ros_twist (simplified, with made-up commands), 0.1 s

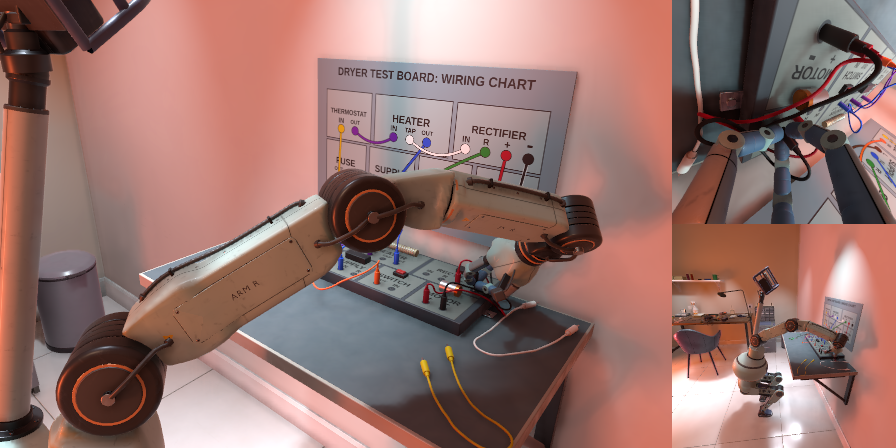R 615 -198 54, 25 65 -71, 17 70 70, 6, tips 0 -9 144, 11 4 146, -11 4 146. Base. Camera -222 -545 505, 71 61 -36, 66 -76 1

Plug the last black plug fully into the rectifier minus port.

twist: {linear: {x: -0.002, y: -0.002, z: -0.018}, angular: {x: 0.00, y: 0.00, z: 0.00}}
gripper: {position: 0.000}
thumb: {thumb_x: 0.000, thumb_y: 0.000, thumb_z: 0.000}
index: {index_x: 0.000, index_y: 0.000, index_z: 0.000}
middle: {middle_x: 0.000, middle_y: 0.000, middle_z: 0.000}
cmd_vel: {linear: {x: 0.000, y: 0.000}, angular: {z: 0.00}}
